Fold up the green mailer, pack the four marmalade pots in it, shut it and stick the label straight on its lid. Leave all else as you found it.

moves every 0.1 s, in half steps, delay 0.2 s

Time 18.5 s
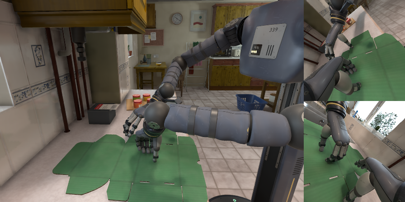C519 R484590411477595481424470442096t514488623i521606624m504606625r487607622l472604602e537531508 L497594380500600499526499404034t515478624i521430625m504429625r488427622l473426609e573541328

R497514518 L511510517498494498500i501497501
R496514530t502499500 L518510529498492498500m500499501
R496514538 L520508537498492500500i501494501
R495514542t495496499 L522508541500490500500m500498501
R493514542t493494498 L522510541500490498500i500493501e512510501
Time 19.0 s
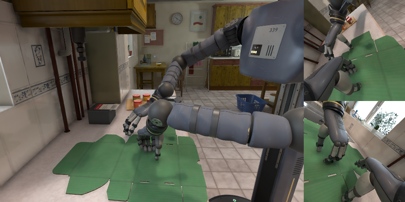C519 R484590414477595481424470442096t522492625i521606624m504606625r487607622l472604602e539530512 L500594385500600498532499405033t515479624i521431625m504429625r488427622l473426609e575543328

R491514546t489490497 L522510539498490498500
R493514546t488488496e512490527 L521510541498490498500i500494501
R493514544t488490496 L521510543500490498500
R493514542t488492496 L522510541500490498500m499497501
R496514534t489494497 L518510531498492498500
